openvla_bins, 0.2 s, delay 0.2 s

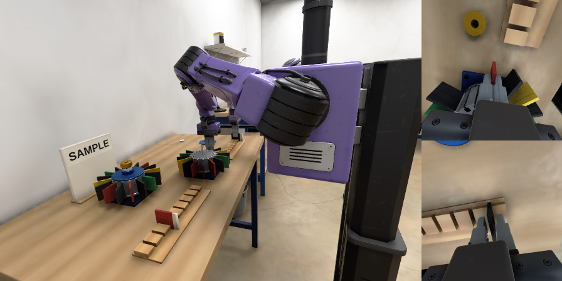R 150 -37 1240, 7 95 29, 35 -30 89, 19. L -2 40 941, 7 95 29, 93 4 -36, 5. Base. Camera 1231, -7 -95 -29

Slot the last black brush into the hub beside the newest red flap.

128 128 128 128 128 128 0 128 128 128 128 128 128 51 128 128 128
